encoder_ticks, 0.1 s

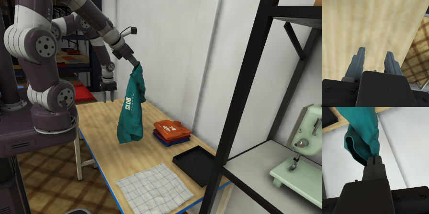R joints -33 -14 16 119 -49 21 -103, 434 -22 521, 72 14 -68, -2 98 18, 2. L joints 11 18 41 96 0 25 -102, 405 259 217, 1 0 -100, -100 0 -1, 40. Torso joints 845. Base. Camera 8 -829 711, 55 73 -41, 82 -56 11
1677,1886,2226,3402,1490,2287,871,2,2179,2248,2520,3136,2052,2331,887,40,845,0,0,2048

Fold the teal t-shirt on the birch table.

1676,1890,2217,3414,1471,2282,799,0,2179,2248,2520,3136,2052,2331,887,40,845,0,0,2048
